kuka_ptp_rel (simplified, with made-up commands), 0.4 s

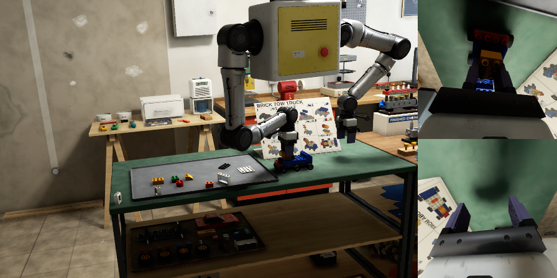R joints 18 82 -91 125 24 -46 -6, 141 -401 922, 0 0 -100, -98 19 0, 77. L joints 1 4 -71 105 3 -101 151, 159 -76 905, 0 0 -100, 98 -19 0, 31. Torso joints 565. Camera -1247 892 1436, 89 -37 -26, -40 -92 -6

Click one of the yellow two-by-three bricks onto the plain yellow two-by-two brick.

R: PTP_REL {A1 0.05, A2 0.02, A3 0.02, A4 -0.02, A5 0.08, A6 0.01, A7 -0.07}
L: PTP_REL {A1 0.04, A2 -0.41, A3 0.17, A4 1.00, A5 -0.02, A6 -0.89, A7 -0.15}
L: GRIP(0.4)
